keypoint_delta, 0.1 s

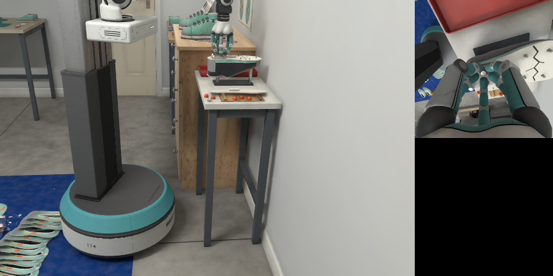R 85 402 1838, 0 100 0, 45 0 -89, 20, tips 0 -18 147, 17 -6 147, 11 15 147, -11 15 147, -17 -6 146. Camera 1379, 1 43 90, 100 -3 0

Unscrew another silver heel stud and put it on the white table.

R500501499516500506482500497t500500500i500500500m500500500r500500499l499500500
